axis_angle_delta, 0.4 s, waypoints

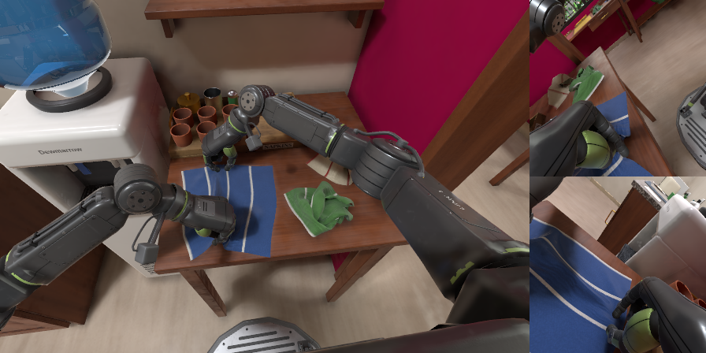R 544 45 14, 1 -1 -100, 1 100 -1, 3, tips 16 34 123, 16 60 124, 6 44 74, -10 40 65, -21 39 59. L 335 54 14, -1 -1 -100, 1 100 -1, 0, tips 8 -55 118, 20 -34 118, 6 -45 63, -10 -43 56, -22 -42 51. Base. Head -8 52. Camera 96 -9 535, 61 -9 -79, -14 -99 0

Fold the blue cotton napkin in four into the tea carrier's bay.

right position: 0.0 -0.2 -0.3; rotation: -0.99 0.14 0.01 0.5; gripper: 0.0; thumb: 0.3 2.7 -1.1; index: 0.5 -2.7 -1.2; middle: 0.0 0.0 -0.5; ring: 0.0 0.0 -0.4; little: 0.1 0.1 -0.5
left position: 0.0 0.0 -0.1; rotation: 0.68 0.74 -0.01 0.1; gripper: 0.1; thumb: 1.1 -2.5 -1.5; index: 0.4 1.8 -1.4; middle: 0.0 0.1 0.0; ring: 0.0 0.0 0.0; little: 0.1 0.0 0.1
base: 0.0 0.0 0.0
head: -0.1 -0.1
